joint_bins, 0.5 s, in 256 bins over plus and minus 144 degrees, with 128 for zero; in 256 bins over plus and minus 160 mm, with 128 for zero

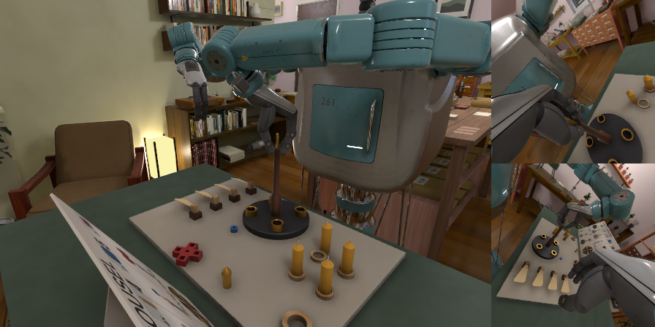R joints 58 73 -35 120 103 -76 -22, 407 -268 230, 0 0 -100, 42 91 0, 35, tips 15 22 124, 21 72 125, 4 72 125. L joints 102 -2 -95 69 125 -111 -127, 394 1 190, 0 0 -100, 93 -37 0, 8, tips 14 -33 124, 25 -55 125, 4 -56 125. Torso joints 300. Base. Camera 842 392 382, -63 -69 -36, -74 68 -2

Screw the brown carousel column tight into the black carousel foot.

128 128 128 128 128 128 128 94 128 128 128 128 128 128 128 128 128 128 126 128 128 125 125 121 0 128 128 128 128 128 128 128 128 128 128 128 128 128
